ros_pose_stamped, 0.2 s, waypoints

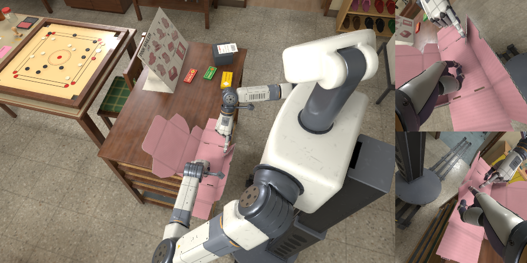R 360 -197 849, 4 -14 -99, -22 96 -14, 0, tips 33 78 94, 26 145 95, 5 40 64, -10 38 59, -22 37 55. L 356 53 842, -7 15 -99, -35 92 17, 0, tips 33 -78 95, 29 -110 121, 5 -40 64, -10 -37 59, -22 -38 54. Base. Camera 83 432 1965, 32 -44 -84, -86 -50 -7
right_pose: {position: {x: 0.3601, y: -0.1968, z: 0.8491}, orientation: {x: -0.114, y: 0.991, z: -0.071, w: 0.010}}
right_gripper: {position: 0.0000}
right_thumb: {thumb_x: 0.0326, thumb_y: 0.0779, thumb_z: 0.0942}
right_index: {index_x: 0.0262, index_y: 0.1451, index_z: 0.0952}
right_middle: {middle_x: 0.0052, middle_y: 0.0404, middle_z: 0.0640}
right_ring: {ring_x: -0.0097, ring_y: 0.0380, ring_z: 0.0585}
right_little: {little_x: -0.0222, little_y: 0.0374, little_z: 0.0548}
left_pose: {position: {x: 0.3559, y: 0.0525, z: 0.8416}, orientation: {x: 0.179, y: -0.980, z: -0.081, w: 0.020}}
left_gripper: {position: 0.0000}
left_thumb: {thumb_x: 0.0327, thumb_y: -0.0779, thumb_z: 0.0945}
left_index: {index_x: 0.0290, index_y: -0.1099, index_z: 0.1211}
left_middle: {middle_x: 0.0052, middle_y: -0.0401, middle_z: 0.0642}
left_ring: {ring_x: -0.0097, ring_y: -0.0374, ring_z: 0.0585}
left_little: {little_x: -0.0222, little_y: -0.0378, little_z: 0.0543}
base: {forward: 0.0000, left: 0.0000, turn_left: 0.000}

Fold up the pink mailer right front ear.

right_pose: {position: {x: 0.3554, y: -0.1939, z: 0.8430}, orientation: {x: -0.118, y: 0.991, z: -0.068, w: 0.012}}
right_gripper: {position: 0.0004}
right_thumb: {thumb_x: 0.0327, thumb_y: 0.0779, thumb_z: 0.0942}
right_index: {index_x: 0.0302, index_y: 0.1401, index_z: 0.1002}
right_middle: {middle_x: 0.0052, middle_y: 0.0404, middle_z: 0.0639}
right_ring: {ring_x: -0.0098, ring_y: 0.0381, ring_z: 0.0584}
right_little: {little_x: -0.0219, little_y: 0.0372, little_z: 0.0552}
left_pose: {position: {x: 0.3553, y: 0.0533, z: 0.8347}, orientation: {x: 0.180, y: -0.978, z: -0.098, w: 0.022}}
left_thumb: {thumb_x: 0.0326, thumb_y: -0.0779, thumb_z: 0.0945}
left_index: {index_x: 0.0280, index_y: -0.1129, index_z: 0.1201}
left_middle: {middle_x: 0.0052, middle_y: -0.0407, middle_z: 0.0637}
left_ring: {ring_x: -0.0097, ring_y: -0.0372, ring_z: 0.0591}
left_little: {little_x: -0.0221, little_y: -0.0379, little_z: 0.0542}
base: {forward: 0.0000, left: 0.0001, turn_left: 0.000}
